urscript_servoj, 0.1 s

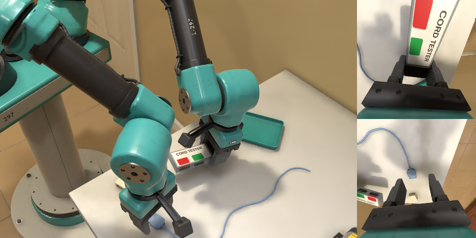R joints -9 49 89 -25 47 -151, 709 -181 86, 3 4 -100, -5 -100 -4, 52. L joints -17 58 80 -15 54 92, 698 46 52, -12 -9 -99, -89 45 7, 46. Camera 973 -441 731, -43 55 -72, 78 62 1
servoj([-0.1548, 0.8493, 1.5452, -0.4334, 0.8131, -2.6302]) # right
rq_move(114) # right
servoj([-0.3044, 1.0163, 1.3882, -0.2639, 0.9483, 1.6089]) # left
rq_move(131) # left

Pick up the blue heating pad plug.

servoj([-0.1582, 0.8696, 1.5348, -0.4389, 0.8137, -2.6287]) # right
servoj([-0.2742, 1.0230, 1.3191, -0.1119, 1.0767, 1.4626]) # left
rq_move(158) # left
